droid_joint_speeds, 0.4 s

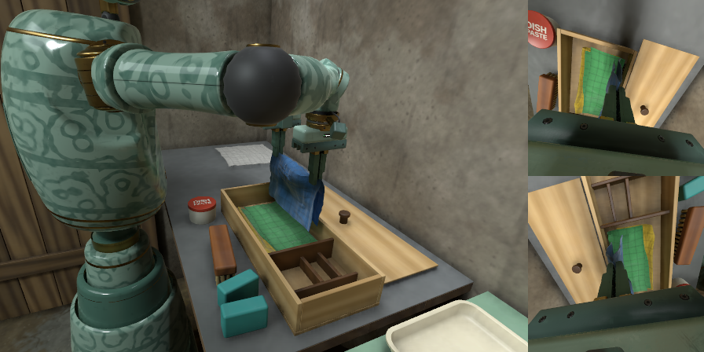R joints 104 64 -99 110 124 -104 -12, 450 -323 994, 0 0 -100, -100 -1 0, 3. L joints 89 -12 -79 68 119 -121 31, 450 -127 995, 0 0 -100, 100 3 0, 3. Torso joints 327. Base. Camera 80 -848 1263, 38 84 -39, 91 -40 3

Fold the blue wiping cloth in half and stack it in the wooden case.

[-0.13, -0.07, 0.01, -0.13, -0.13, 0.12, -0.11, 0.95, -0.10, -0.04, 0.01, -0.16, -0.16, 0.08, -0.18, 0.95, 0.000, 0.000, 0.000, 0.000]
